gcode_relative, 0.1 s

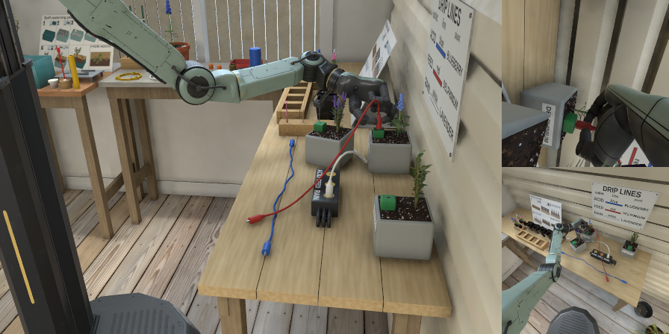R 819 -24 937, 10 -87 -48, 99 6 9, 1, tips 22 41 128, 24 69 130, 8 54 76, -14 52 68. Base. Camera 383 -1158 1385, 7 90 -43, 99 -10 -5

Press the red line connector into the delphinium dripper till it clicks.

G91 G1 X0.4 Y0.0 Z-0.2 A-0.1 B-0.2 C1.8 S0.0
